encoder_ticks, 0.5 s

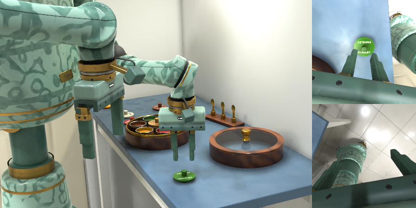R joints 80 59 -97 114 -130 92 -151, 386 -277 224, 0 0 -100, 0 -100 0, 110. L joints 26 -9 -28 70 44 -119 -5, 433 40 66, 0 1 -100, -97 -26 0, 29. Torso joints 519. Base. Camera 800 -1038 550, -36 89 -29, 93 36 -5
2960,2723,945,3349,571,3100,331,110,2347,1948,1725,2845,2551,698,1990,29,519,0,0,2048

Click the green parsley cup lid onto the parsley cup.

2960,2723,945,3349,571,3100,331,110,2353,1962,1696,2781,2525,798,1953,29,519,0,0,2048
